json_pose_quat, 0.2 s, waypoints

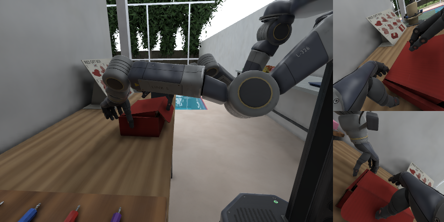R 571 -14 888, 44 -2 -90, 89 -6 44, 95, tips 19 -6 125, 21 102 125, 4 105 125, -13 104 122, -27 101 104. L 677 78 843, -8 -28 -96, -73 67 -13, 75, tips 15 0 125, 24 -87 126, 4 -93 125, -12 -94 122, -27 -93 108. Base. Camera 462 631 1064, 10 -94 -32, -99 -10 -1
{"right": {"position": [0.571, -0.014, 0.888], "rotation": [0.164, 0.710, 0.667, 0.158], "gripper": 0.095, "thumb": [0.019, -0.006, 0.125], "index": [0.021, 0.102, 0.125], "middle": [0.004, 0.105, 0.125], "ring": [-0.013, 0.104, 0.122], "little": [-0.027, 0.101, 0.104]}, "left": {"position": [0.677, 0.078, 0.843], "rotation": [0.095, 0.391, -0.908, 0.115], "gripper": 0.075, "thumb": [0.015, 0.000, 0.125], "index": [0.024, -0.087, 0.126], "middle": [0.004, -0.093, 0.125], "ring": [-0.012, -0.094, 0.122], "little": [-0.027, -0.093, 0.108]}, "base": [0.000, 0.000, 0.000]}

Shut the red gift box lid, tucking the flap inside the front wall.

{"right": {"position": [0.550, -0.013, 0.890], "rotation": [0.173, 0.708, 0.665, 0.163], "gripper": 0.096, "thumb": [0.017, -0.013, 0.123], "index": [0.021, 0.106, 0.124], "middle": [0.004, 0.106, 0.125], "ring": [-0.013, 0.106, 0.121], "little": [-0.028, 0.104, 0.103]}, "left": {"position": [0.676, 0.078, 0.843], "rotation": [0.095, 0.389, -0.909, 0.115], "thumb": [0.016, 0.000, 0.125], "index": [0.024, -0.089, 0.126], "middle": [0.004, -0.094, 0.125], "little": [-0.028, -0.094, 0.107]}}
